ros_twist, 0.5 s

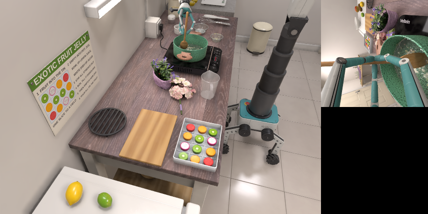R 616 226 209, -18 90 -40, -43 -44 -79, 5, tips 0 -6 198, 5 2 199, -14 9 200. Base. Camera 412 1464 808, 20 -69 -69, -96 -27 0

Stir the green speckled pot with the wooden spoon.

twist: {linear: {x: 0.002, y: 0.008, z: 0.000}, angular: {x: 0.00, y: 0.00, z: 0.00}}
gripper: {position: 0.000}
thumb: {thumb_x: 0.000, thumb_y: 0.000, thumb_z: 0.000}
index: {index_x: 0.000, index_y: 0.000, index_z: 0.000}
middle: {middle_x: 0.000, middle_y: 0.000, middle_z: 0.000}
cmd_vel: {linear: {x: 0.000, y: 0.000}, angular: {z: 0.000}}
